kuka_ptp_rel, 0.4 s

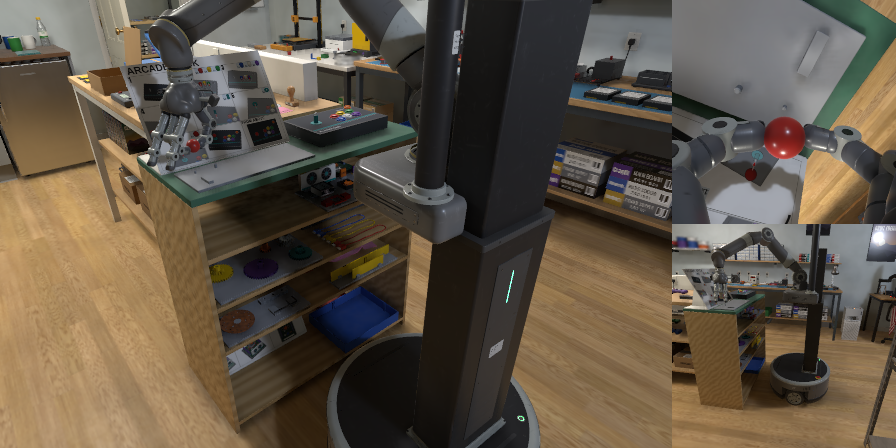R joints -17 40 30 83 -41 73 -87, 558 377 955, 1 0 -100, -46 89 0, 28, tips 0 -26 157, 30 110 168, 0 24 159, -30 111 168. Torso joints 718. Base. Camera -544 697 1335, 72 -50 -49, -58 -82 -2

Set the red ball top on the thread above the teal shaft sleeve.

PTP_REL {A1 4.01, A2 -10.74, A3 -0.80, A4 3.92, A5 3.91, A6 6.76, A7 4.57}
GRIP(12.8)
SET_thumb({thumb_x 0.0, thumb_y -5.7, thumb_z 2.7})
SET_index({index_x 0.0, index_y -9.2, index_z 5.2})
SET_middle({middle_x 0.0, middle_y 7.8, middle_z 3.3})
SET_ring({ring_x 0.0, ring_y -9.2, ring_z 6.2})
